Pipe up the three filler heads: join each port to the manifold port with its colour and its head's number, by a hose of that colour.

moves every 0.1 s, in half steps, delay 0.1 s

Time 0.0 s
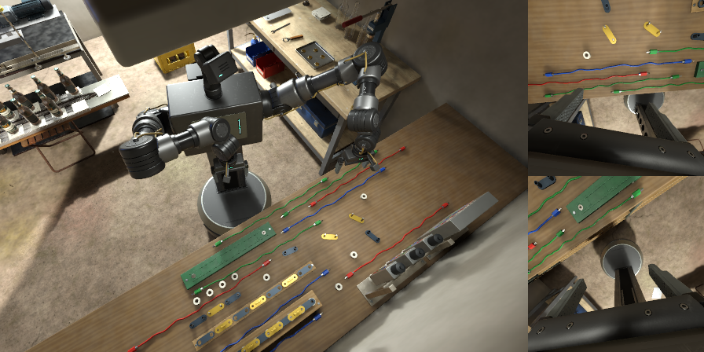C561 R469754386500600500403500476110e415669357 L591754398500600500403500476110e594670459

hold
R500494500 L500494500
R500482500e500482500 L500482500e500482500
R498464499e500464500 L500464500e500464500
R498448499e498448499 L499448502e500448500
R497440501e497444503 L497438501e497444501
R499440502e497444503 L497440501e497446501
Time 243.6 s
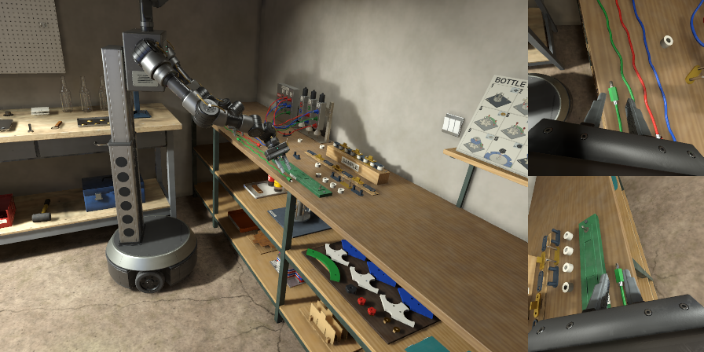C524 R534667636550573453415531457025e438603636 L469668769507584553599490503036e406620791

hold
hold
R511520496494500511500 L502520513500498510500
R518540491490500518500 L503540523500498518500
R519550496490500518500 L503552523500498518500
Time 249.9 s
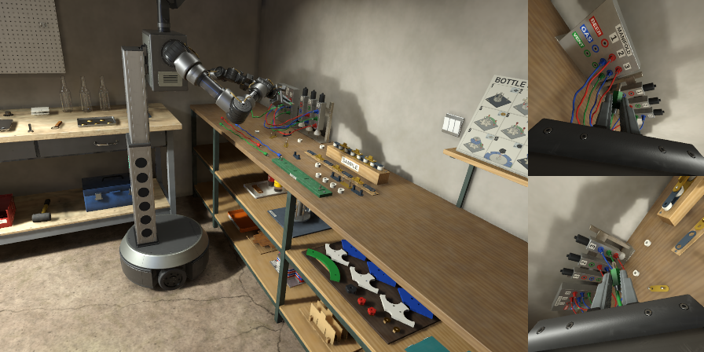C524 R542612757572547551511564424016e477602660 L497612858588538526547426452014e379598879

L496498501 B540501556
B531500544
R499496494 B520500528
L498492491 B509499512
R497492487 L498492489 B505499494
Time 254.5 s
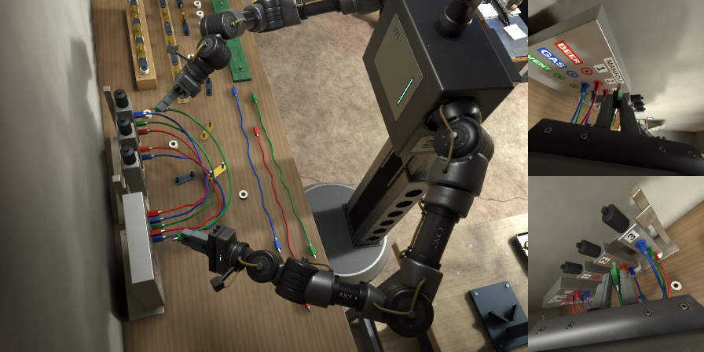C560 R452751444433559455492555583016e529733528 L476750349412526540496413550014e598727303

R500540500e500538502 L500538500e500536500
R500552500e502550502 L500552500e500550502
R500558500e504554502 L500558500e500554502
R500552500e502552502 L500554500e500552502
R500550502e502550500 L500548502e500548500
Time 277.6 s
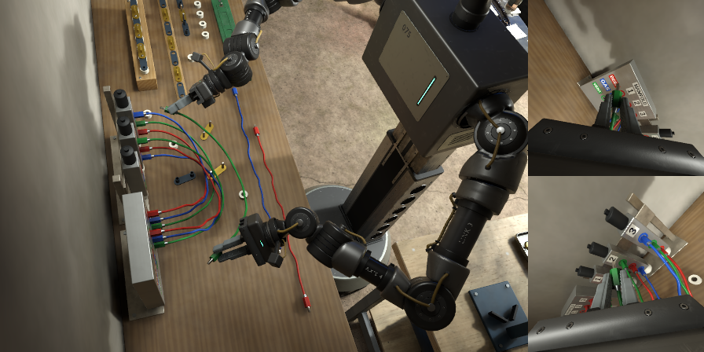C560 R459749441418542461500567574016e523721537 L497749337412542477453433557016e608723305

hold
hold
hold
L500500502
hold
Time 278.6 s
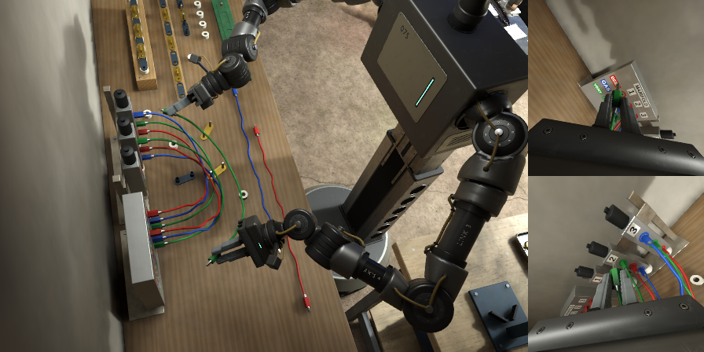C560 R458749440418542461500567574016e523721536 L496750337412542477453433557016e608723305

hold
R502502478510494496500 L484500504498508496500
R501504458522488490500 L472500508498516494500
R503504442530486485500 L460500513498524490500
R501506442532486485500 L458506511498524488500
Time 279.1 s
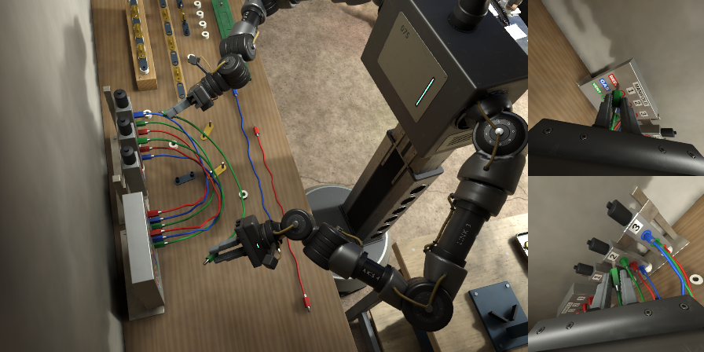C560 R458750437420546461499563578016e521721533 L494749337412543480454434559016e607722305

R503506442532484485500e470488407 L458502511498526488500
R503506444532484485500e470480403 L460502513498524490500
R505504446532484483500 L460500515498524490500
R505504446530484485500 L460502515498524490500
R503504448528486486500 L462500511496524490500
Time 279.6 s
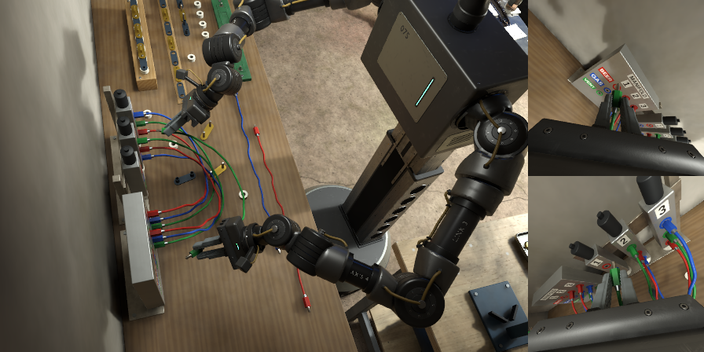C560 R458751424431564466494542590016e514718512 L484751340414550496461439569016e599718307

R503506456526488490500 L468502509498520492500
R503502472516492492500 L482500506498512494500
hold
hold
L502498504
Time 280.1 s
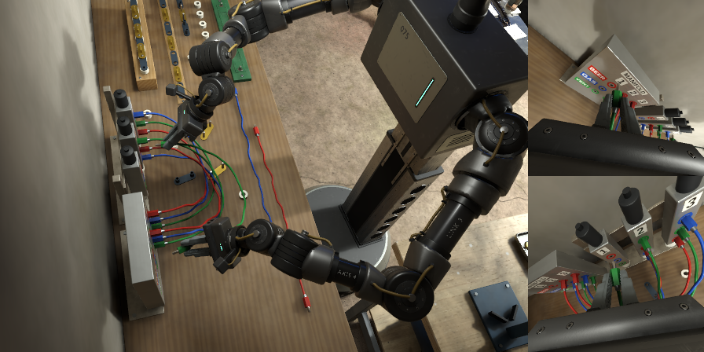C560 R459752415440575472489528595016e512713496 L478751342417555506467442575016e593714309

hold
hold
hold
R500500498 L500502498
hold
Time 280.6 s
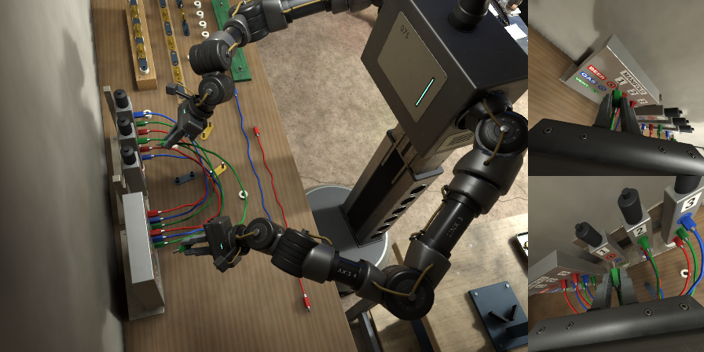C560 R459752415440574471489528595016e512713496 L478751342417555506467442575016e593714309

hold
R500500500 L500500500
hold
hold
R500502500 L502502500
R502512500e498510500 L502512500e500508496
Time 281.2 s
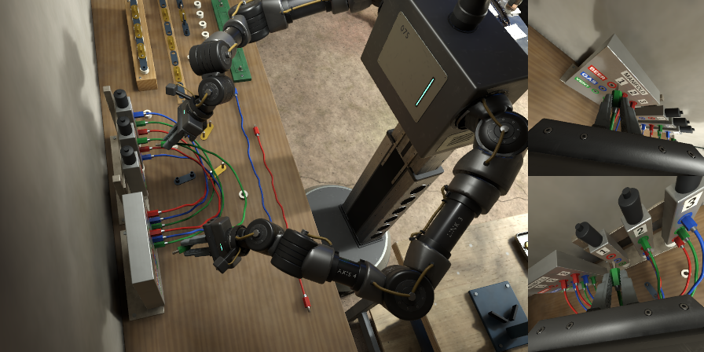C560 R459752415440574471489528595016e512713496 L478751342417555506467442575016e593714309

R502528502e498526500 L502528500e500524496
R500546500e498544500 L500544500e500542498
R498558500e502554500 L498556500e500554502
R498562500e502556502 L498560500e502556502
R500556500e502552502 L500556500e500554502
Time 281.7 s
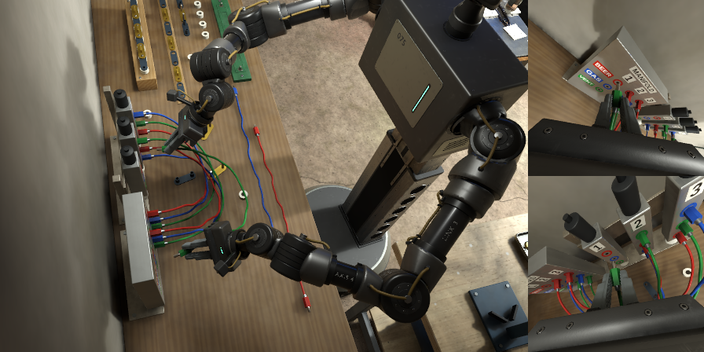C560 R459759415440574471490528595016e512720496 L478759342417555506467442575016e593721309

R502548502e500548500 L502548502e500548500
R502548500e500548500 L502548502e500548500
R502546500e500548498 L500546500e500548500
R500546500e500548498 L500548500e500548500
R500546500e500548498 L500546500e500548500
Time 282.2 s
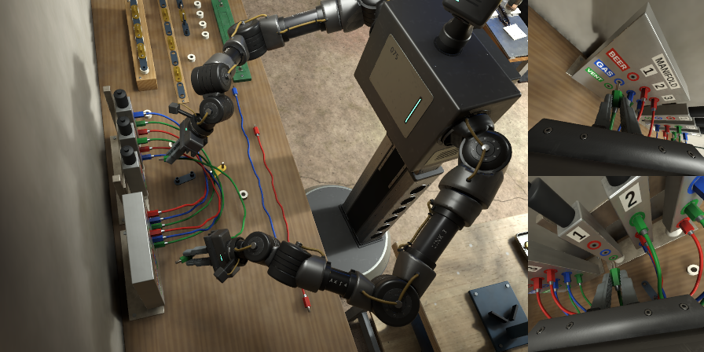C560 R459772415440574471489528595016e512732496 L478771342417555506467442575016e593733309

R500548500e500548500 L500548500e500548500
R500542500e498544498 L500542500e500546498
R500530500e498536496 L500530500e498538498
Le498520498
L500500500
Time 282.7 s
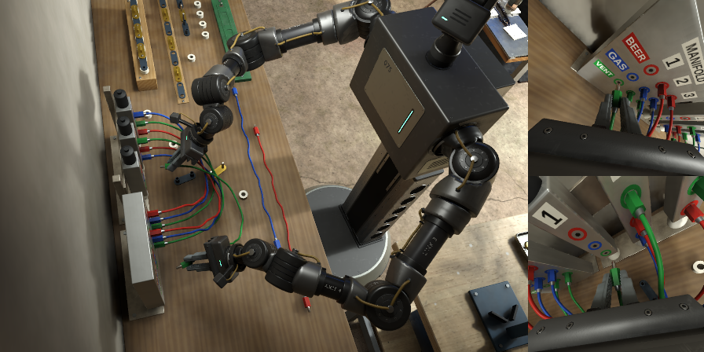C560 R459782415440574471489528595016e512742496 L478781342417555506467442575016e593744309

hold
hold
R502502502
L500502500
hold
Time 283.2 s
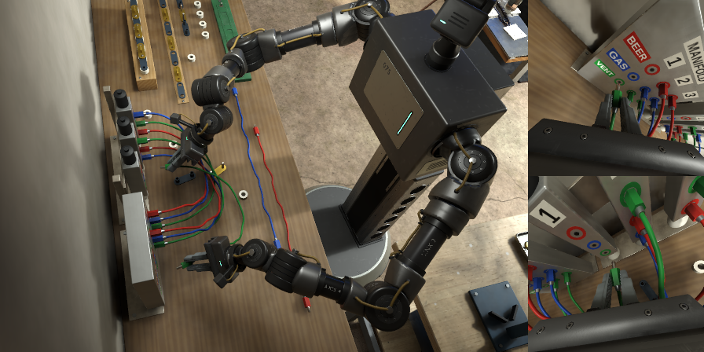C560 R459782415440574471489528595016e512743496 L478781342417555506467442575016e593744309

R498498496508496498500 L496500502500506494500
R496496488516492494500 L490500502502512484500
R492494480524488490500 L484498502502520476500
R490494478528486488500 L484500502503522470500
R490496478530486487500 L482502504503522468500
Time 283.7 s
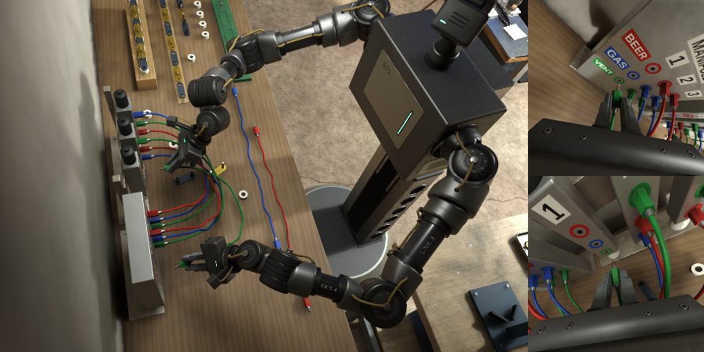C560 R458782413443578475486521597016e511739490 L476781342422562512468445577016e589741310

R490500478530486487500 L482506506501522468500
R488514482526488490500 L480516512502520474500
R486532484520490492500 L476532518502514480500
R484546490512494494500 L476544520500508488500
R486550492 L478546520500504494500
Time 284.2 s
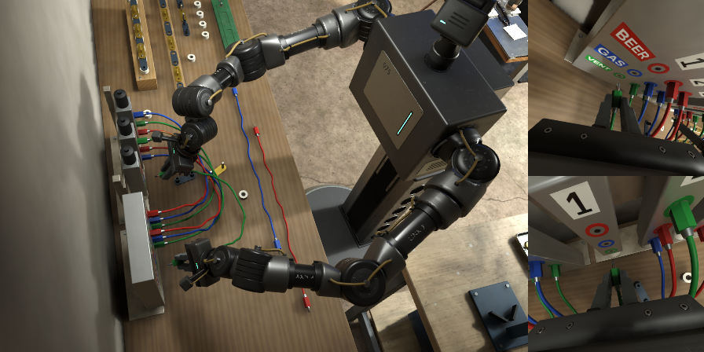C560 R455784408453587488477501597016e511729473 L472784344440576525469450581016e574730320

R490536498 L486534514
R496520500
hold
R502500500
hold
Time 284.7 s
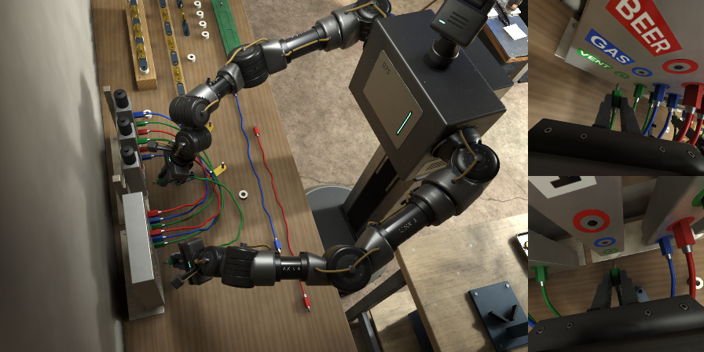C560 R453791407454588489476500597016e513730471 L468791347443578526469451581016e569731326

hold
hold
L500498502
R502498502 L500498502
hold
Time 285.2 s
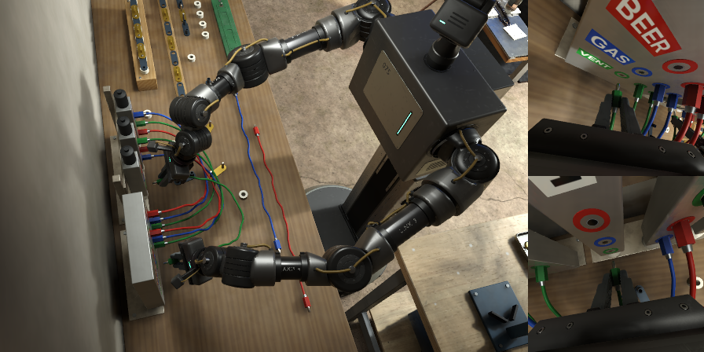C560 R453791407454588489476500597016e513730471 L468791347443578526469451581016e569731326

hold
hold
R494502498496500512500 L494502498496500512500
R488504496494500524500 L488506496492500524500
R484508496493500530500 L486508494493500530500
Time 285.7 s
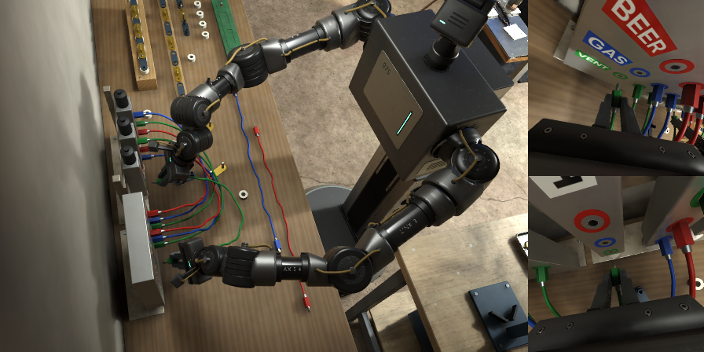C560 R453792407451586488476500597016e513731472 L468791347440576525471451582016e570732326

R484504494493500528500 L486504494493500528500
R486504496494500518500 L488502494494500520500
R488500496496500510500 L488502496
R488500496 L488500498500500504500
R488500496 L488502498
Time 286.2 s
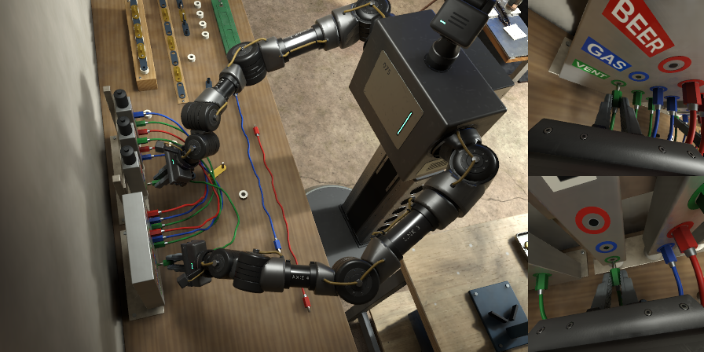C560 R449792406438577485476500597016e512737479 L464792346428566522480450584016e576740322

R484502496 L486502498
R482502494 L484502494
R484502496 L484502494
hold
hold
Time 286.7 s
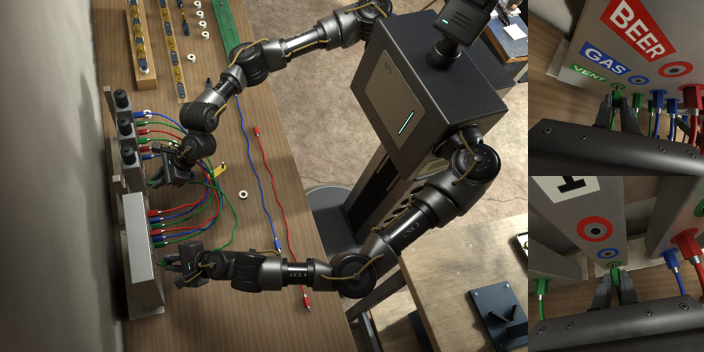C560 R447792406438577485476500597016e513736477 L463792346429566522480450584016e574739324

hold
hold
R482506498500500502500 L480504494500496502500
R472508497 L470506491
R466510495498500504500 L464508489500496502500
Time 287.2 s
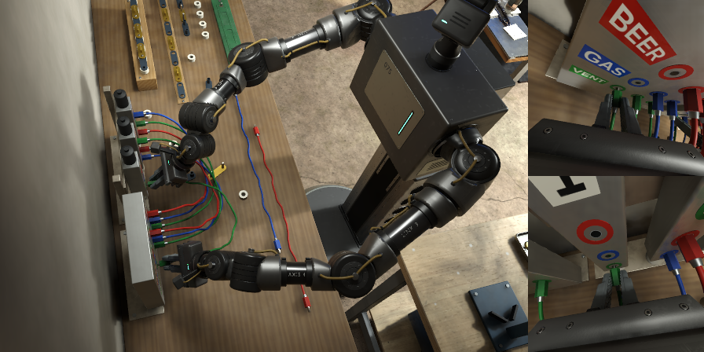C560 R446793405437576484476500597016e512736476 L462792345428566522480450584016e573739325

R458512495 L456510487498496504500
R450514493498502504500 L448512483
R446516493 L442514481498494506500
R450516493498502504500
R452516495 L452512485
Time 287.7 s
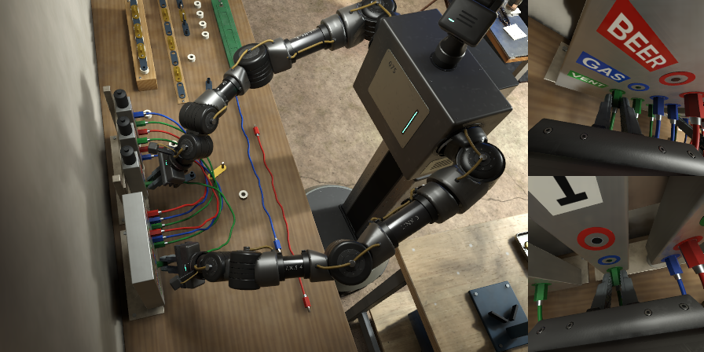C560 R445792405438577484475500597016e513735473 L461792345428566522480450584016e569737330

R466512497498502504500 L464510489500494504500
R480508498e492496518 L480506494500496502500e516500478
R494504500500500502500e492498520 L492502498500498502500
R504500502500500500500 L502500502500498500500
R506500502 L504498502
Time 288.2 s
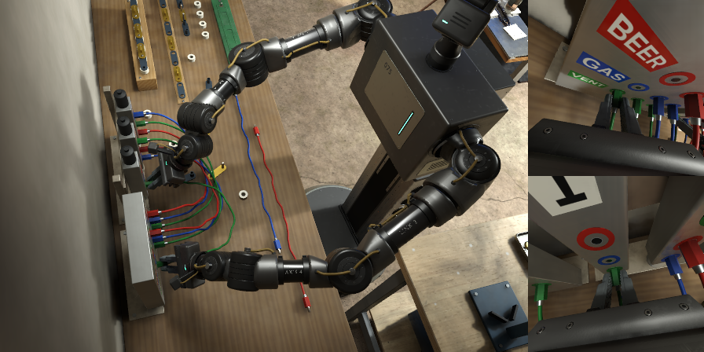C560 R445792405438577484475500597016e512734475 L461792345428566522480450584016e571737326

L502498502500500500500
hold
hold
hold
R506500502500500500510 L504498502500500500510
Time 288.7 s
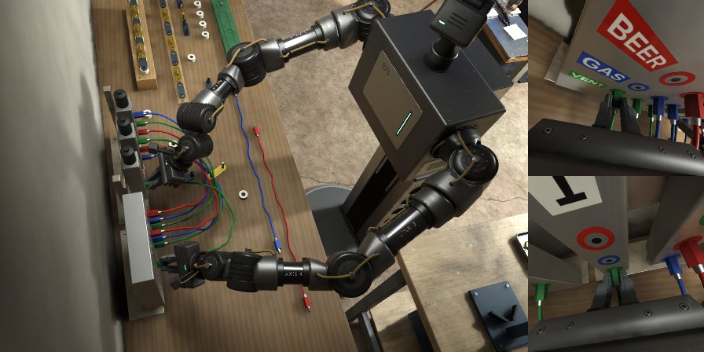C560 R445793405437576484475500597016e512735476 L461792345428566522480450584016e572737325

R506500502500500500509 L504498502500500500509
hold
hold
hold
hold
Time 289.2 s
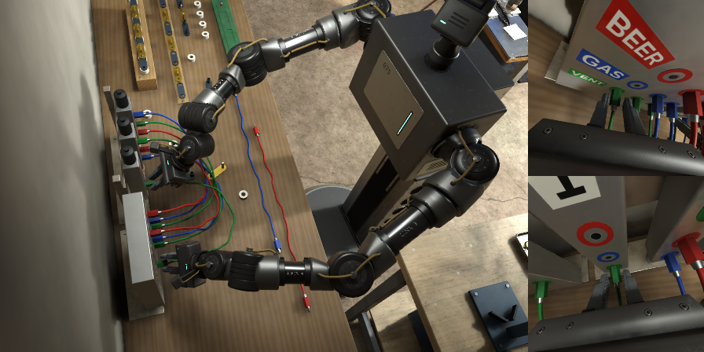C560 R446792405437576484475500597025e512735477 L461792345428566522480450584025e573737325

R510492502 L510494498
R528476507 L532480495
R544452513498500502500 L552456491500498502500
R550428513494500504500 L560434485500496506500
R544408513484502506500e489490538 L554414483502492510500
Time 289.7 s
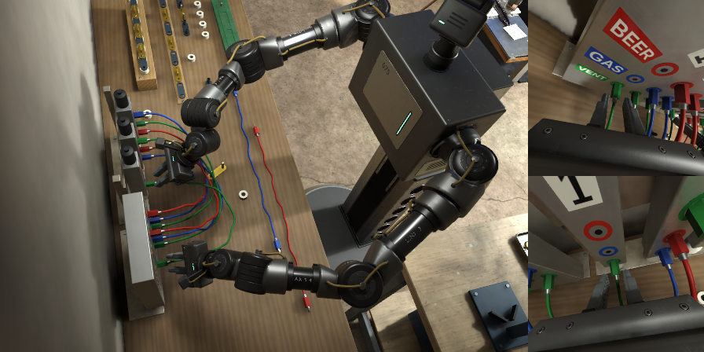C560 R451787407437576484475500597025e511736480 L467787344428566521479450584025e577738319

R532400513472506508500 L540402485506488516500
R520402516464508511500 L528400492508484522500
R514408516462508513500 L520404498508482524500e545494463
R508418522460508511500 L518414496508480522500
R503430528460508509500 L518426492510480520500
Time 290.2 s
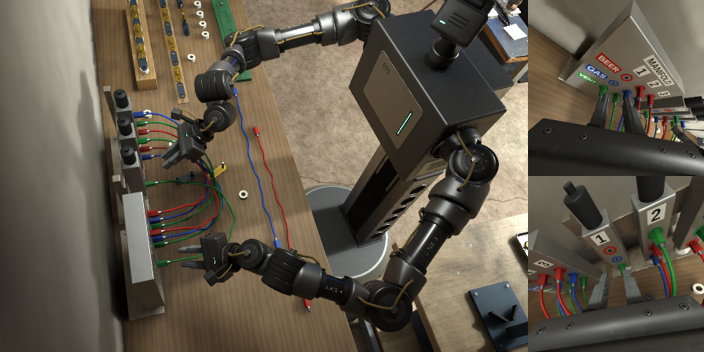C560 R457765410430565470479521595025e509735491 L475766341417554515478443579025e590736307

R493446540458508505500 L520444488512480516500
R485458548460508503500 L518458488514478514500
R477472556460510499500e512520600 L518470484514478510500
R471482563458510495500 L516480484514478508500
R467490567458508493500 L518488480514478506500
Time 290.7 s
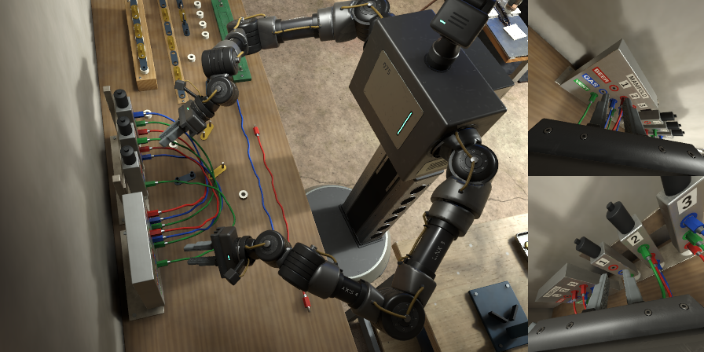C560 R454754420426551457485551585025e510740510 L480754338410543505472433568025e596737303

R465494571458508493500 L518496478516476504500
R467494567462508493500 L516498480516478504500
R471496557468506495500 L514496484514482504500
R481496540478504496500 L510498488510488504500
R490500520488502498500 L506498494504494502500
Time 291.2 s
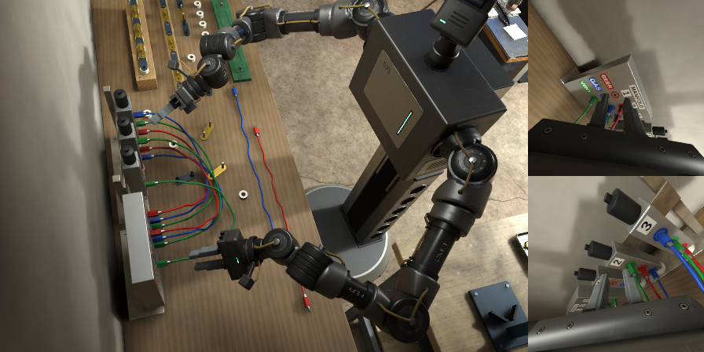C560 R447753435426541447493574567025e517746530 L483753334408540495464424554025e600740302

R498500506 L502500498
hold
hold
R500498500
R500492500e498488502 L500492500e498486498
R500478500e498474502 L500478500e498474498
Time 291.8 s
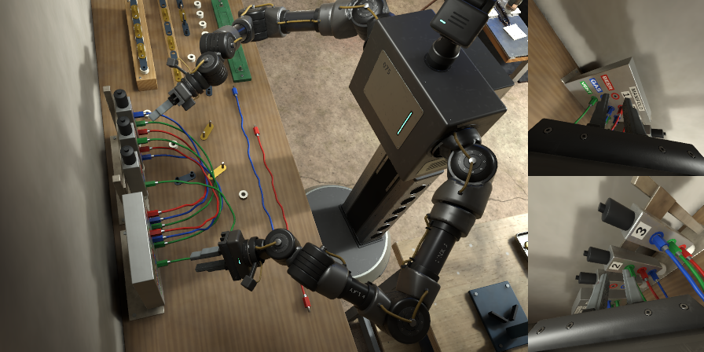C560 R446753437426539446494576564025e518747533 L484753333408539494463424553025e601740302

R500462500e498458502 L500460498e500458498
R502448500e498450500 L502448500e498450500
R502440500e496446498 L502440500e496446500
R502444502e498450498 L502444500e496450500
R500450500e498452498 L500450500e498452500
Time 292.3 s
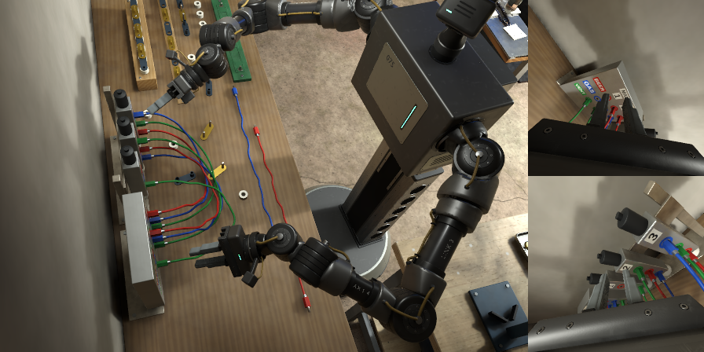C560 R446744437425539446494577564025e518738533 L484744333408539494464424553025e600731302

R500454500e500454500 L500456500e498454500
R500458500e500456500 L500458500e500456500
R500458500e502458500 L500458500e500458500
R500456500e502456500 L500456500e500456502
R500452500e500452500 L500452500e500452502
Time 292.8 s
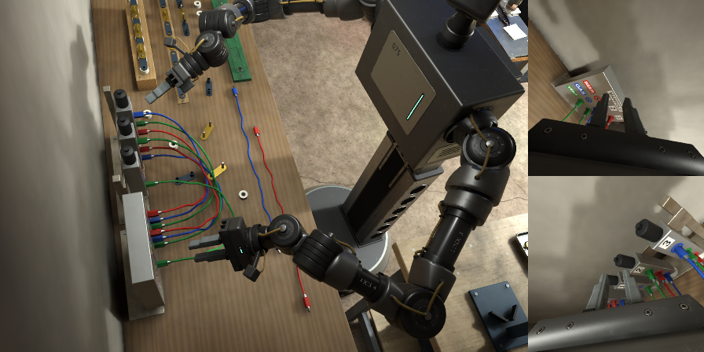C560 R446733437426540446494576564025e518727533 L484733333408540494463424553025e600721302

R500452500e500452500 L502452500e500452500
R500460500e502458502 L502460500e500456500
R500474500e504468502 L500474500e502466502
L500490500
hold
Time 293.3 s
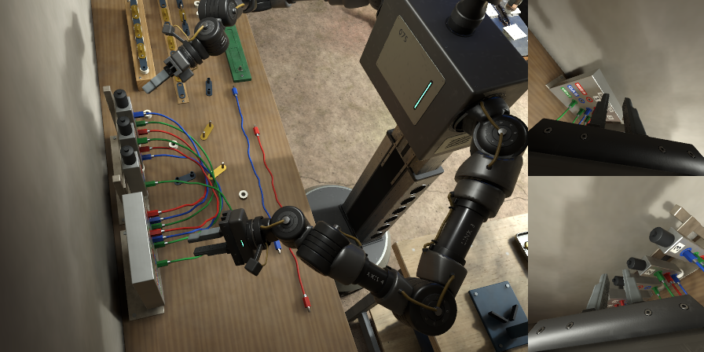C560 R446723437425539446494577564025e518717533 L484723333408539494463424553025e600710302

R500500500
hold
hold
B499500501
B492500506
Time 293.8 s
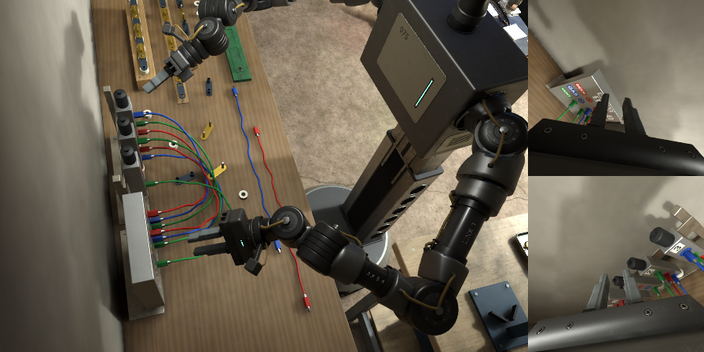C560 R446723437426540446494576564025e518717533 L484723333408540494463424553025e601710302

B478500515
B465499522
B462499522
B471500516
hold
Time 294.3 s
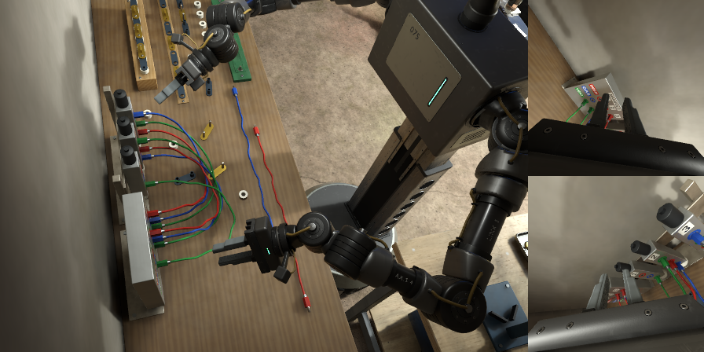C560 R457724429429540442491576564025e524717530 L501724328409540488460424551025e620710304

hold
L470516497
hold
hold
hold
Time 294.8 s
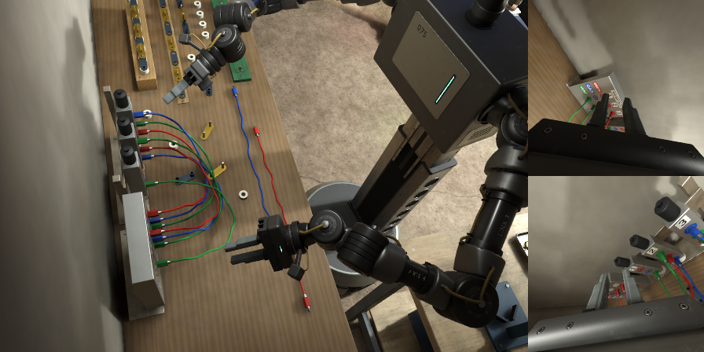C560 R459725429430540442491576564025e527717530 L503725329409540488459424551025e624710305

hold
hold
hold
hold
hold
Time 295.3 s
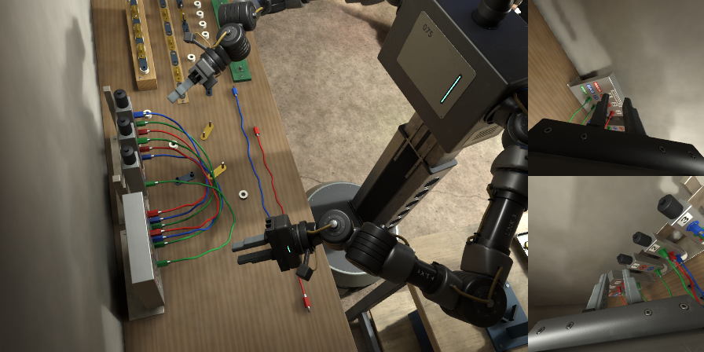C560 R462723429429539441490577564025e526716530 L506723329409539487460424551025e625710305

R512514518502508498500 L510514508500494498500
R519532540504518496500 L516534516498486496500
R521562564506528494500 L518562528498478490500
R517578576508534492500 L515576530496474488500
R519588582510538490500e529530531 L517586534496472486500e473542534
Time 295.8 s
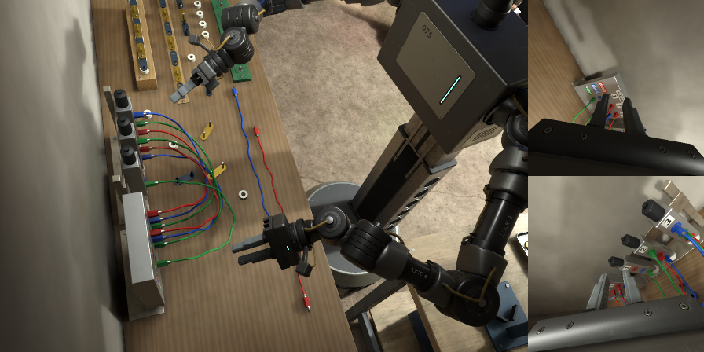C560 R464728435425542449498575566025e528719533 L508729331411542481454425548025e623713307

R523586584510538490500e526528528 L519588532496470486500e471540537
R529582583508538490500e530528523 L525584532496470488500
R531584583510538490500e536544519 L527586532498468488500
R531584583510540488500e544554511 L527584536498470486500
R531584583512538486500e548562509 L525584538498470484500
